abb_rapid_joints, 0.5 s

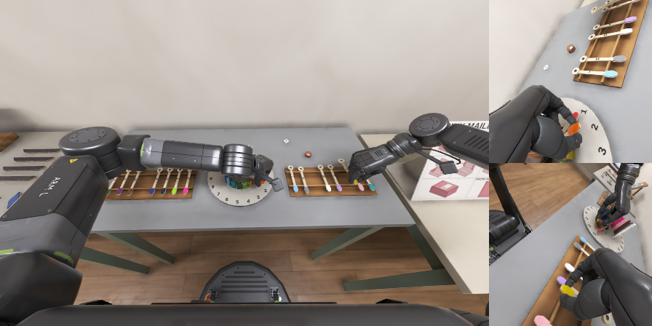R joints 101 74 -113 88 131 -74 -93, 393 -385 920, 0 0 -100, -11 99 0, 2, tips 15 35 124, 16 61 125, 6 44 66, -10 40 60, -20 38 55. L joints 82 20 -95 113 45 -66 64, 402 -63 905, 0 0 -100, -78 62 0, 6, tips 15 -32 124, 16 -62 125, 7 -44 67, -9 -40 59, -21 -38 55. Torso joints 303. Base. Head 0 49. Camera 86 -3 1389, 63 0 -77, 0 -100 0
T_ROB_R: MoveAbsJ [100.6,73.8,-113.2,88.0,131.4,-74.0,-93.3], vmax, fine, tool0;
T_ROB_R: g_MoveTo 2.0;
T_ROB_R: Set_thumb [14.8,35.2,124.1];
T_ROB_R: Set_index [16.1,60.8,125.1];
T_ROB_R: Set_middle [6.3,43.7,65.8];
T_ROB_R: Set_ring [-9.6,40.3,59.6];
T_ROB_R: Set_little [-20.1,37.8,55.1];
T_ROB_L: MoveAbsJ [81.9,20.3,-95.2,113.3,45.2,-66.3,63.5], vmax, fine, tool0;
T_ROB_L: g_MoveTo 6.4;
T_ROB_L: Set_thumb [14.9,-31.6,124.3];
T_ROB_L: Set_index [16.1,-62.0,125.2];
T_ROB_L: Set_middle [6.6,-44.0,66.7];
T_ROB_L: Set_ring [-9.5,-39.8,59.5];
T_ROB_L: Set_little [-20.8,-38.0,55.2];
Set_torso [303.4];
Set_base [0.0,0.0,0.0];
Set_head [-0.2,48.6];

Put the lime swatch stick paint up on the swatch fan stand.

T_ROB_R: MoveAbsJ [111.2,65.1,-110.1,98.9,134.2,-78.3,-80.3], vmax, fine, tool0;
T_ROB_R: g_MoveTo 0.0;
T_ROB_R: Set_thumb [16.9,46.9,120.1];
T_ROB_R: Set_index [17.6,49.6,121.6];
T_ROB_R: Set_middle [6.2,43.7,65.7];
T_ROB_R: Set_ring [-9.8,40.5,59.0];
T_ROB_R: Set_little [-19.7,38.4,54.7];
T_ROB_L: MoveAbsJ [89.0,41.8,-93.6,121.2,68.4,-52.8,28.9], vmax, fine, tool0;
T_ROB_L: g_MoveTo 7.4;
T_ROB_L: Set_thumb [15.0,-30.2,124.3];
T_ROB_L: Set_index [15.5,-62.6,125.2];
T_ROB_L: Set_middle [6.6,-42.0,70.7];
T_ROB_L: Set_ring [-9.5,-39.8,61.5];
T_ROB_L: Set_little [-20.8,-38.5,57.7];
Set_base [0.0,-0.1,0.0];
Set_head [-0.1,48.5];
